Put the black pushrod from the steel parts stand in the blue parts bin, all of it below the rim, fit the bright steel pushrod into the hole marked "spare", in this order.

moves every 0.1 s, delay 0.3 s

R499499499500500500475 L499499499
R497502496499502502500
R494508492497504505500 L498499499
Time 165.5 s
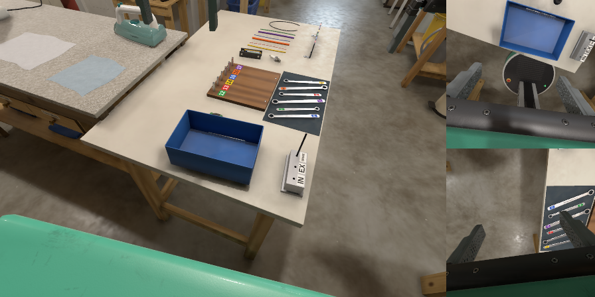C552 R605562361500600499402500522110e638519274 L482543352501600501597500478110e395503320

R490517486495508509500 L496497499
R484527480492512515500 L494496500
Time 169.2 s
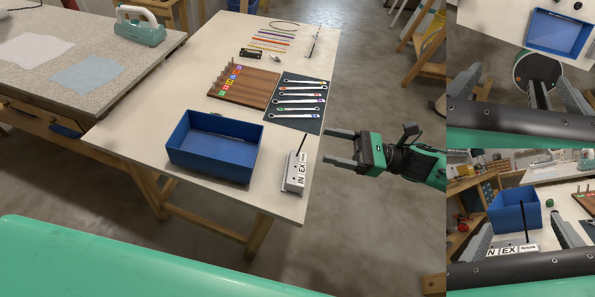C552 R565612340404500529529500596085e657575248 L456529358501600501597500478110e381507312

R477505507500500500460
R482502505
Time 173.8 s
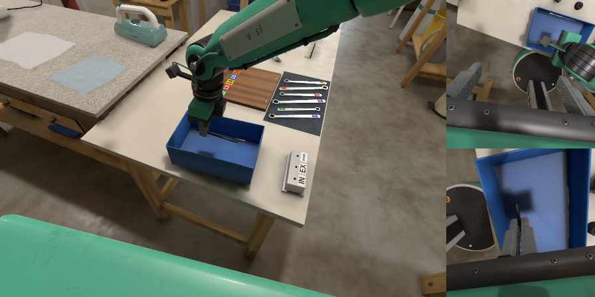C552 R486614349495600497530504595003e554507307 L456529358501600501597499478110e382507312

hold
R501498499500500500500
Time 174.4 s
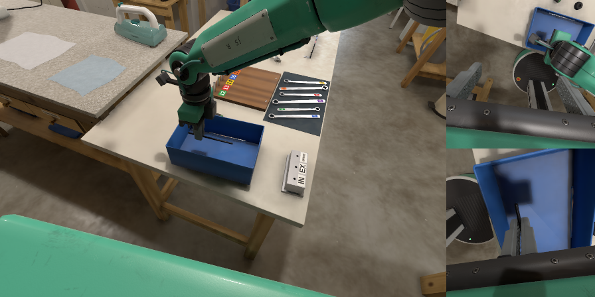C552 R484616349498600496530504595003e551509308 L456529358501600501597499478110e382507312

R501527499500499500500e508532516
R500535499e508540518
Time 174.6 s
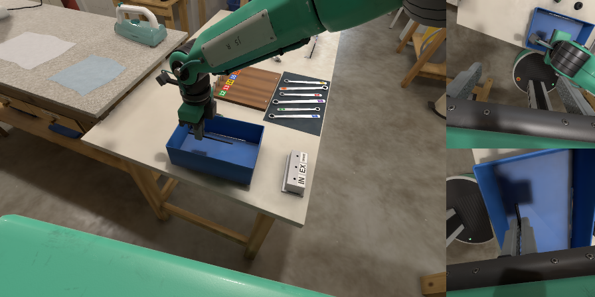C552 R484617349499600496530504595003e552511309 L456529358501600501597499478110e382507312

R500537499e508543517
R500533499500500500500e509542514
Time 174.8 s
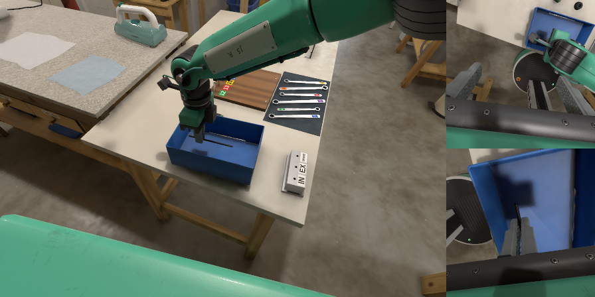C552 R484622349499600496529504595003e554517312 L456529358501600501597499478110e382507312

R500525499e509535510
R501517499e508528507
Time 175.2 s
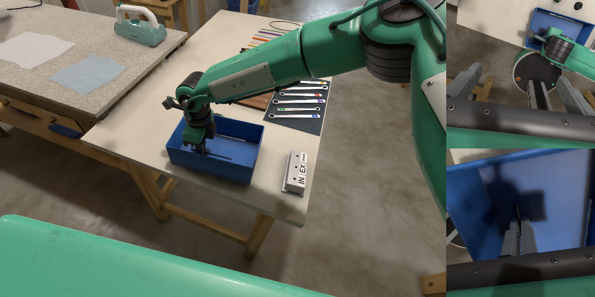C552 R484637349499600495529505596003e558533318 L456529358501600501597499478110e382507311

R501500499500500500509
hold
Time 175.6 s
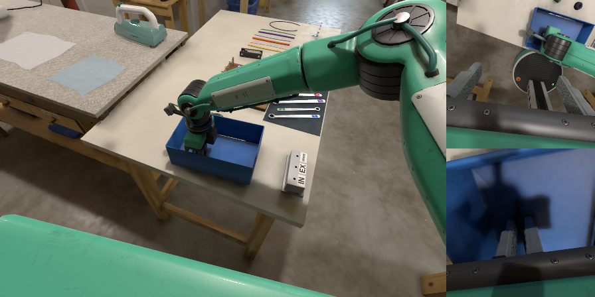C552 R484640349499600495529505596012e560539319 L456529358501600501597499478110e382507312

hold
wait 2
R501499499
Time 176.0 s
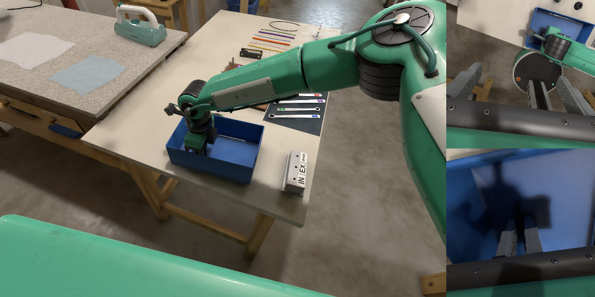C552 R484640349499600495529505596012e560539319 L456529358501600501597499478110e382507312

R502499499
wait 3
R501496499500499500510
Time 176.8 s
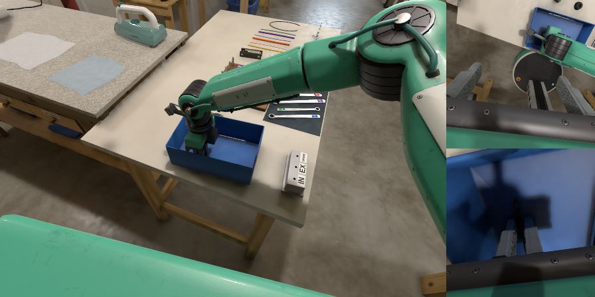C552 R484639349499600495528505596014e561539319 L456529358501600501597499478110e382507312

R513493511502469500500
R515496513502464500500
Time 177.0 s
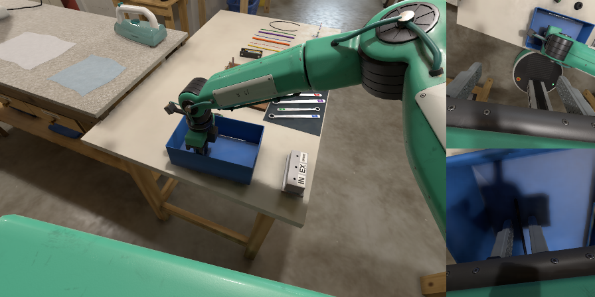C552 R485638350499600496521504598022e562538319 L456529358501600501597499478110e382507312

R516498513502462500500
R516498513501462500500
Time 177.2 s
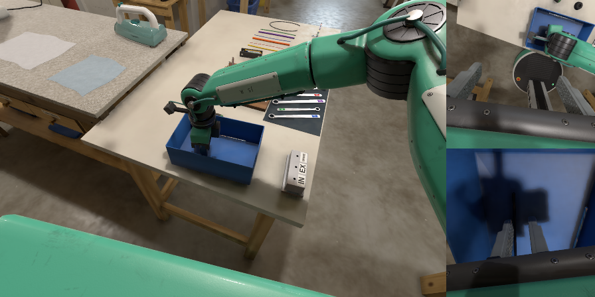C552 R488636352500600497498503600022e564539319 L456529358501600501597499478110e382507312

R516499513501462500500e509508501
R516500512502461500500
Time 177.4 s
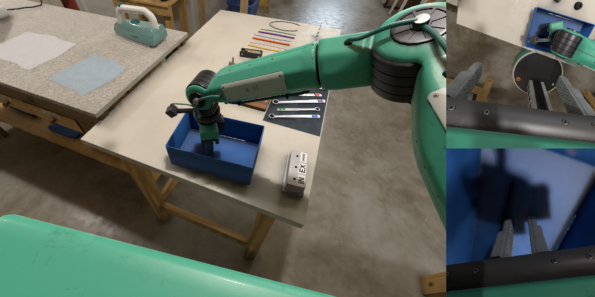C552 R491636356501600498470502595022e567541319 L456529358501600501597499478110e382507312

R516501512503461500500
R515502512502463500500
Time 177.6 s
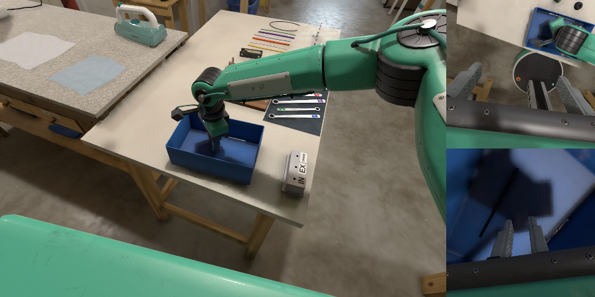C552 R494636359501600498444502583022e570542319 L456529358501600501597499478110e382507311

R513503512501468499500
R511503511501475499500
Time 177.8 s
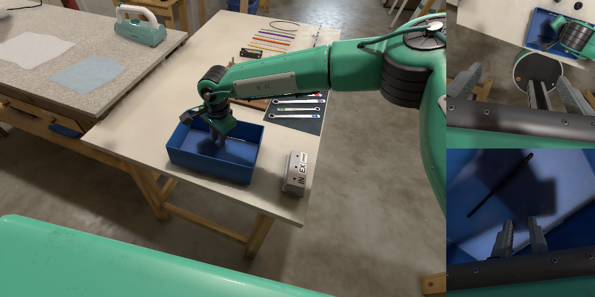C552 R498636361501600501422500563022e573543319 L456529358501600501597499478110e382507311

R507502507501486500500
R504501504501495500500
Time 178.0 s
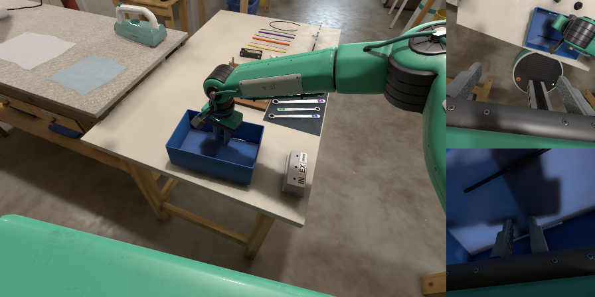C552 R501637364501600502409500542022e575545319 L456529358501600501597499478110e381507312

R502500502
hold
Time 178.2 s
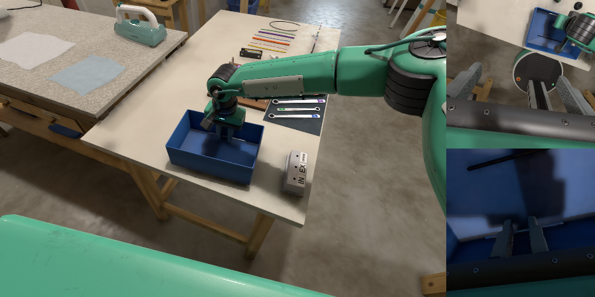C552 R502638366501600502405500531022e576547319 L456529358501600501597499478110e382507311

R501499499500500500500
hold
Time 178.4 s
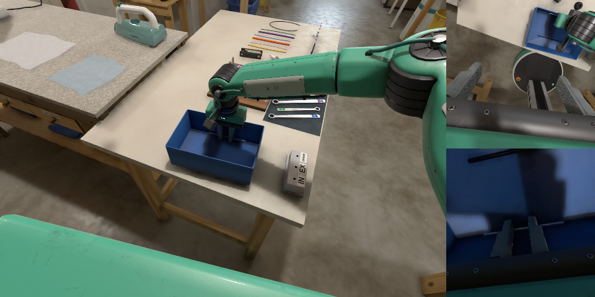C552 R502638367501600503405500530022e576547319 L456529358501600501597499478110e381507311

hold
R501500500
R501501501
R501501502501499500500
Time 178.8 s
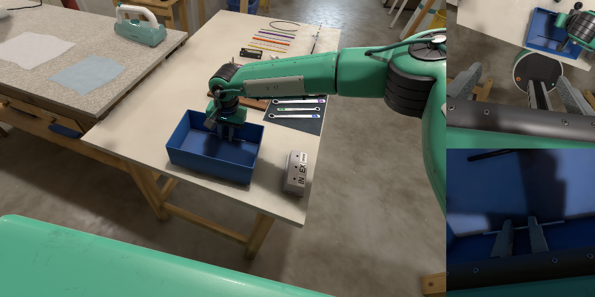C552 R503638367501600503405500530022e576547319 L456529358501600501597499478110e382507311

R502501502
R502502501
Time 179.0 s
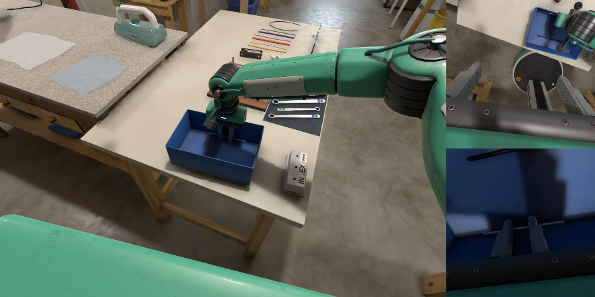C552 R503638368501600503405500530022e576547320 L456529358501600501597499478110e382507312

R501503499
R500504499
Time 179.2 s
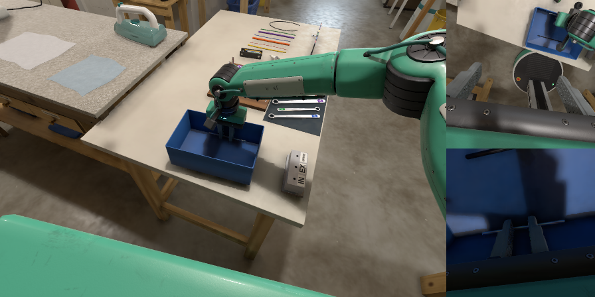C552 R503639368501600503404500529022e576548320 L456529358501600501597499478110e382507311

R501499499
hold
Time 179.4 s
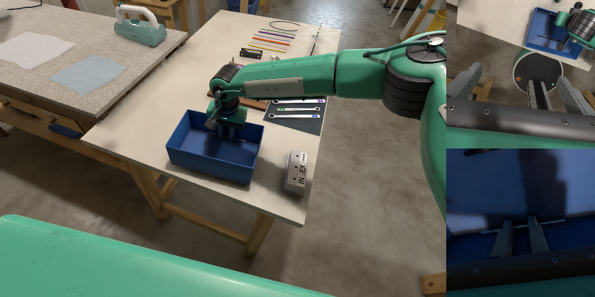C552 R503640369501600503404500529022e576548320 L456529358501600501597499478110e382507311

hold
hold
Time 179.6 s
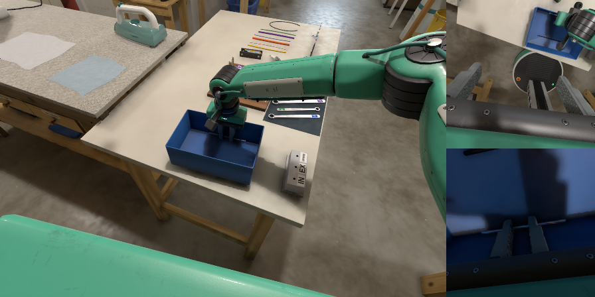C552 R503640369502600504404500529022e575548320 L456529358501600501597500478110e381507312

hold
hold
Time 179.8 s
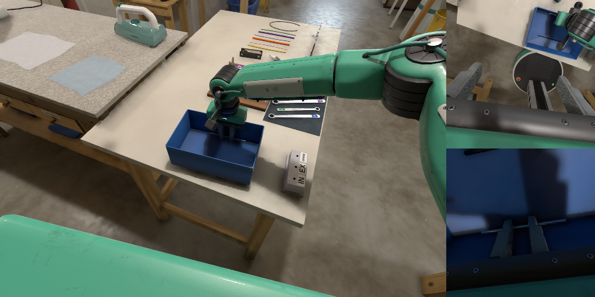C552 R503639369501600503404500529022e576548320 L456529358501600501597499478110e382507312

R500500499
R500501497
R497501488
R495500481
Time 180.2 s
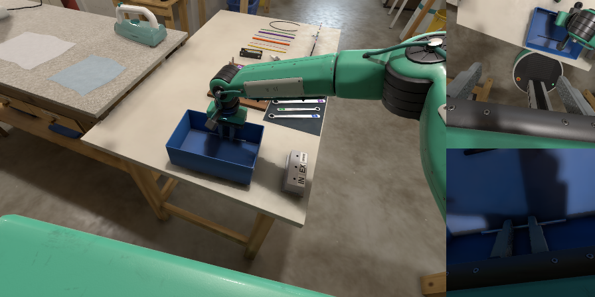C552 R503639369501600503404500529022e576548320 L456529358501600501597499478110e382507312

R497497487
R500492498
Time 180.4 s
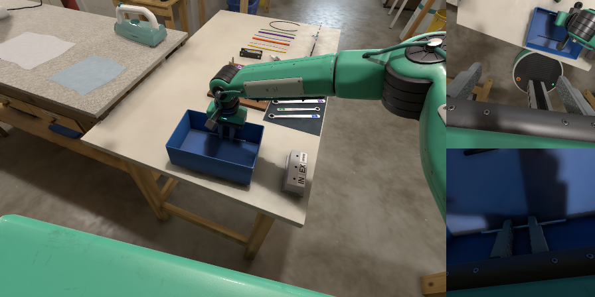C552 R503640368501600504404500529022e576548320 L456529358501600501597499478110e381507312

R503493507
R505498512
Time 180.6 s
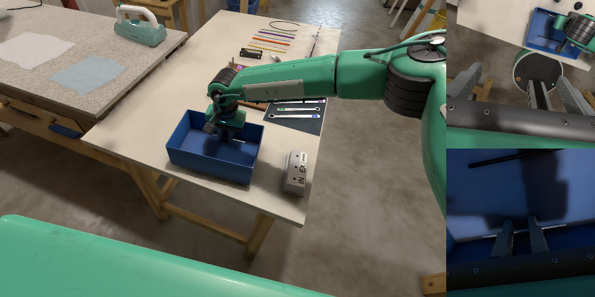C552 R502640364501600503404500529022e576547319 L456529358501600501597499478110e382507311

R503503508
R501506502
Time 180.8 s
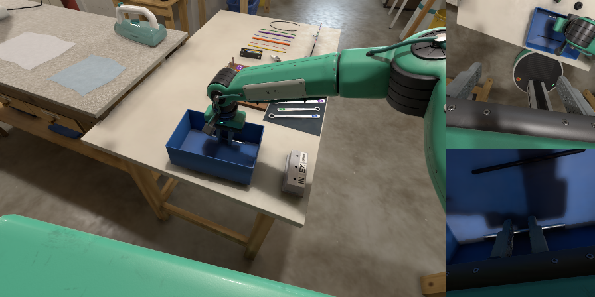C552 R502638364501600504404500529022e576546319 L456529358501600501597499478110e382507312

R500504498
R499501494
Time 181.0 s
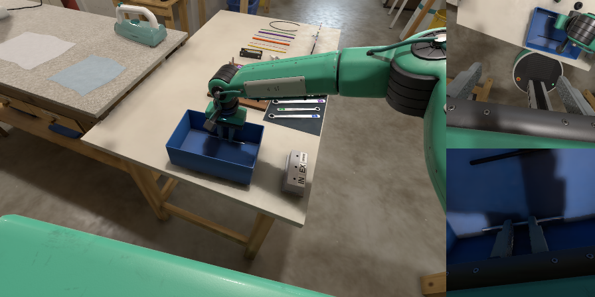C552 R503638368501600503404500529022e576548320 L456529358501600501597499478110e382507312

R495501480
R492500469
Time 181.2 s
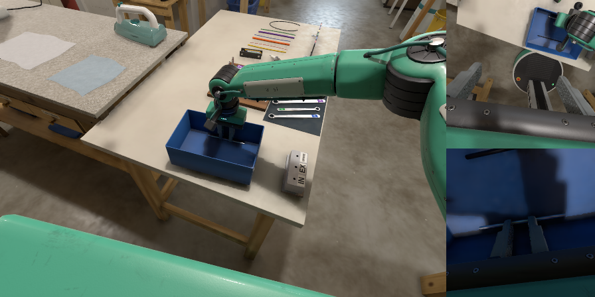C552 R503639368501600503404500529022e576548320 L456529358501600501597499478110e382507311

R493496473
R496492484
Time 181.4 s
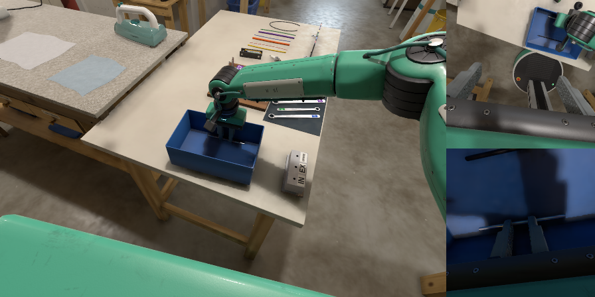C552 R502639366501600503404500529022e576547320 L456529358501600501597499478110e382507312

R499493493
hold
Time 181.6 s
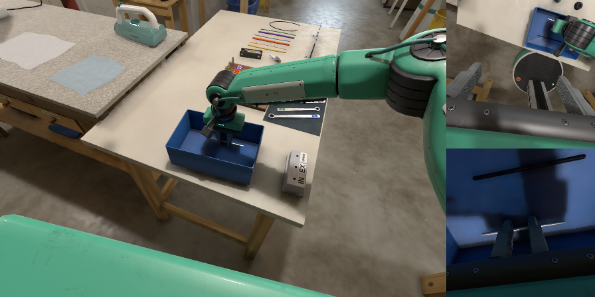C552 R500640359502600504404500529022e577546319 L456529358501600501597499478110e382507311

hold
hold
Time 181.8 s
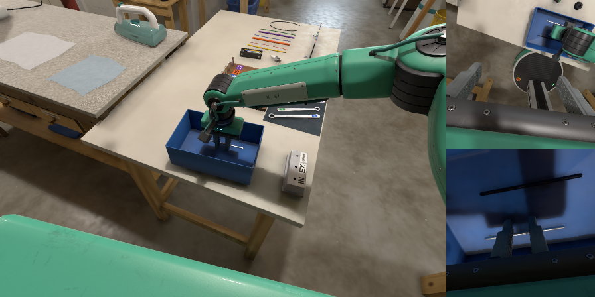C552 R500638357501600504404500529022e577544319 L456529358501600501597499478110e382507312

hold
R499498499500506501500
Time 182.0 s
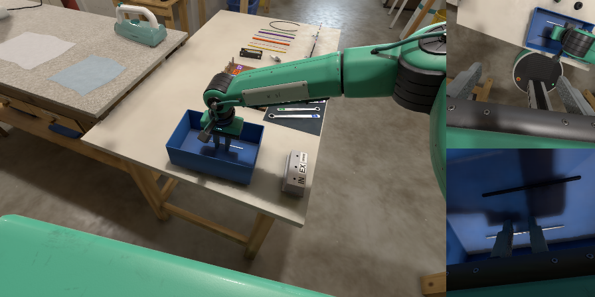C552 R500638357501600504404500529022e577544319 L456529358501600501597499478110e382507312

R498498500500513501500
R497497501500522501500e491496501
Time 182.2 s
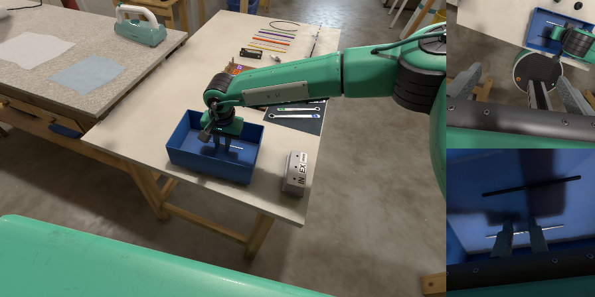C552 R500638357501600503404500529022e577544319 L456529358501600501597499478110e382507311

R496496502500530501500
R495496503500535501500
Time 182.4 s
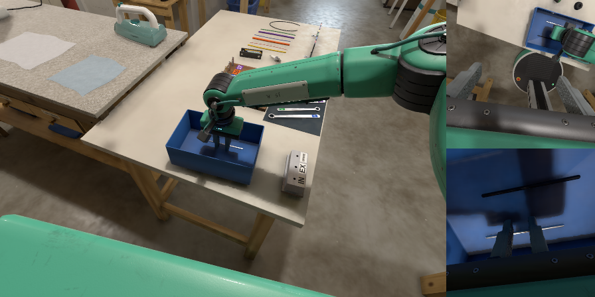C552 R499637357501600503406500535022e577544319 L456529358501600501597499478110e382507312

R495498504500536501500
R496499505500536502500
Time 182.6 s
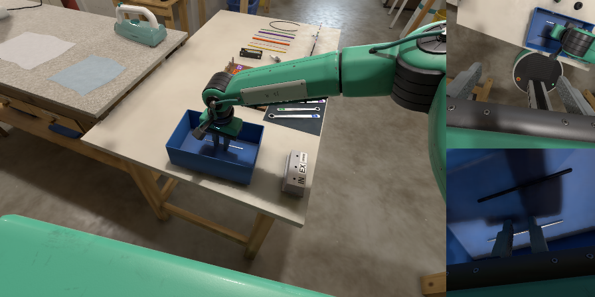C552 R498637357501600503415499552022e575543319 L456529358501600501597499478110e381507311

R496499505500537502500
R496500505500537501500
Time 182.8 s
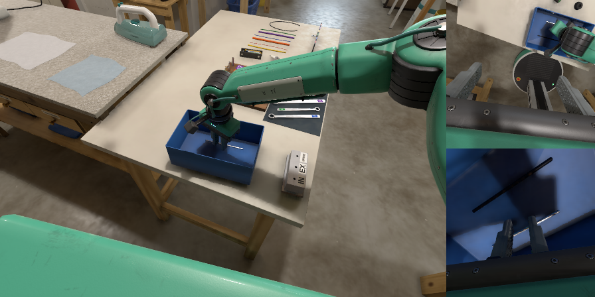C552 R497637358501600503432499573022e573542319 L456529358501600501597499478110e382507312

R496500506501536501500e487498501
R496501506501535501500e489498500
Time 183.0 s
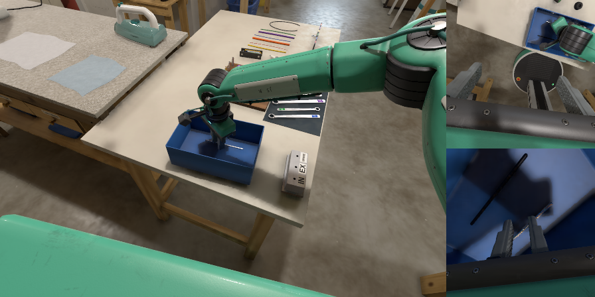C552 R496637360501600502454498589022e572542319 L456529358501600501597499478110e382507311

R497502507500533501500e490501500
R498503504500526501500
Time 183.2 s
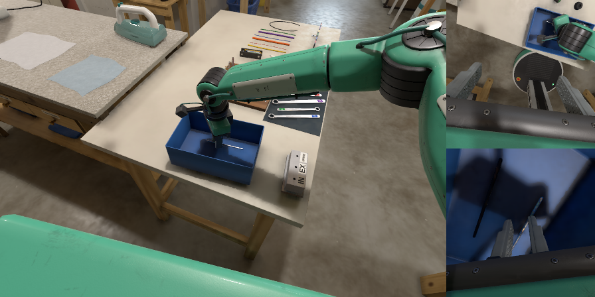C552 R495637361501600502480498598022e569542319 L456529358501600501597500478110e381507311

R499501503500517501500
R499499501500509501500
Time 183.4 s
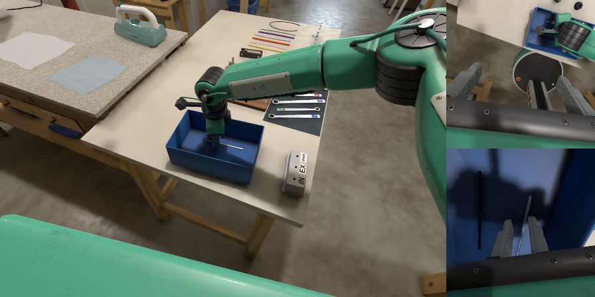C552 R494637363501600503506497600022e567541320 L456529358501600501597499478110e382507312

hold
hold
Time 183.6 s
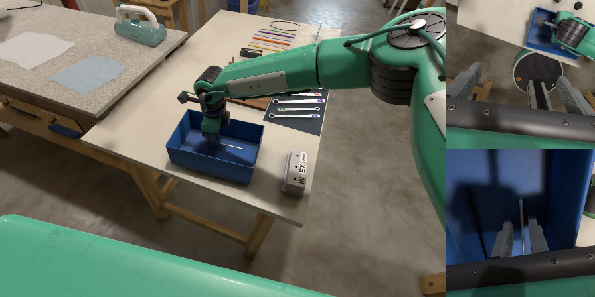C552 R493638364501600502524497597022e566541319 L456529358501600501597499478110e382507311

R501499499
R501500499501500500494
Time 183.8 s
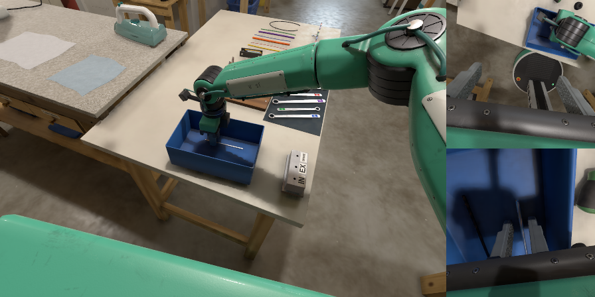C552 R493638364500600502529498596022e566541320 L456529358501600501597499478110e382507311

R501501499
R501502499
R501503499
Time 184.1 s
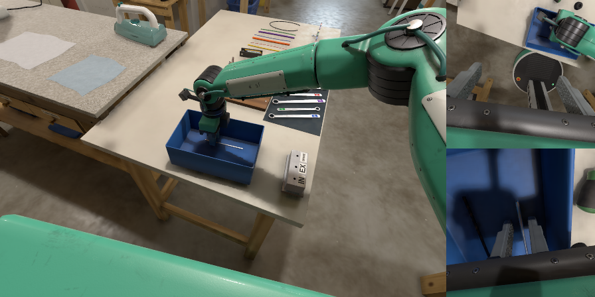C552 R493638364500600502529498596022e566541320 L456529358501600501597499478110e382507312

R500504499
R500504498
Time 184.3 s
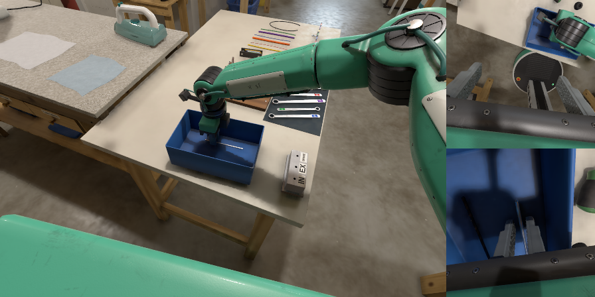C552 R493638364501600503529497596016e566542320 L456529358501600501597499478110e382507312

R501504498
R501503499
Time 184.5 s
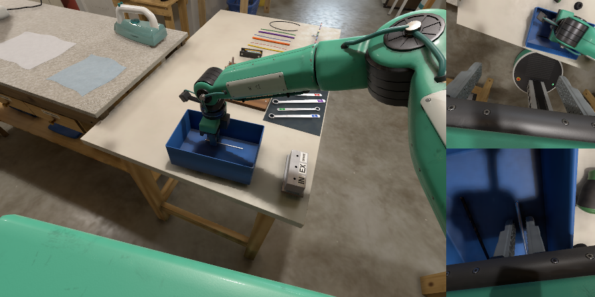C552 R493639364501600503529497596016e565542320 L456529358501600501597499478110e382507312

R501499499
hold
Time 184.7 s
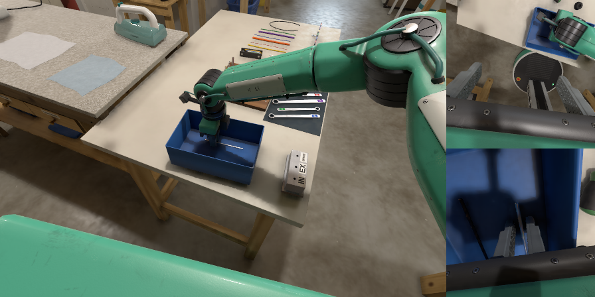C552 R493640364500600503529497596016e565543320 L456529358501600501597499478110e382507311

hold
hold
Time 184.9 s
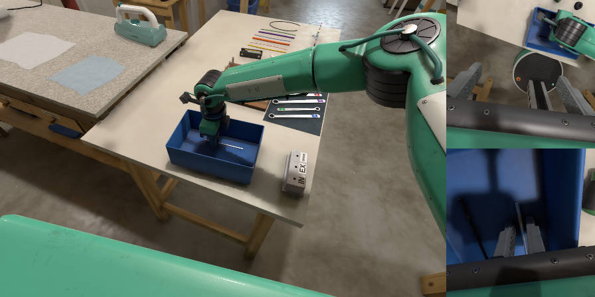C552 R493640364500600503529497596016e565543320 L456529358501600501597499478110e382507312

hold
hold
